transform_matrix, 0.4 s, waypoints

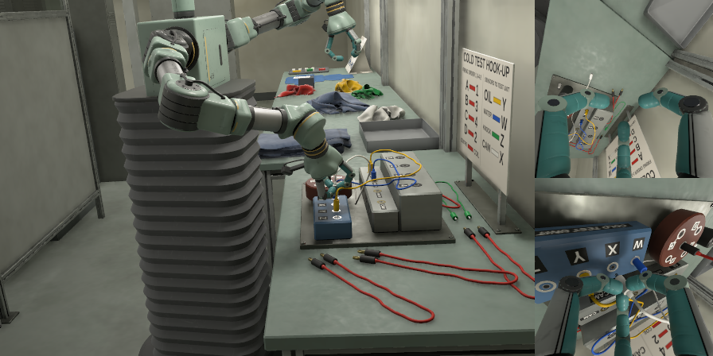R 479 -262 101, 20 52 -83, 29 78 55, 8, tips 0 -10 129, 12 5 133, -12 5 133. L 476 292 371, 26 4 -97, 33 94 13, 44, tips 0 30 133, 26 -15 132, -26 -15 133. Base. Camera 653 -1609 561, -24 92 -29, 97 23 -8
right matrix: -0.935 0.294 0.198 0.479 0.354 0.780 0.516 -0.262 -0.002 0.553 -0.833 0.101; gripper: 0.008; thumb: 0.000 -0.010 0.129; index: 0.012 0.005 0.133; middle: -0.012 0.005 0.133
left matrix: -0.909 0.328 0.256 0.476 0.349 0.936 0.042 0.292 -0.226 0.128 -0.966 0.371; gripper: 0.044; thumb: 0.000 0.030 0.133; index: 0.026 -0.015 0.132; middle: -0.026 -0.015 0.133
base: 0.000 0.000 0.000

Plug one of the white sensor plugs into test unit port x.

right matrix: -0.935 0.300 0.188 0.476 0.354 0.787 0.505 -0.261 0.003 0.539 -0.842 0.085; gripper: 0.000; thumb: 0.000 -0.006 0.126; index: -0.002 -0.001 0.122; middle: 0.002 -0.001 0.122
left matrix: -0.909 0.328 0.256 0.476 0.349 0.936 0.042 0.292 -0.226 0.127 -0.966 0.371; thumb: 0.000 0.031 0.133; middle: -0.026 -0.015 0.132
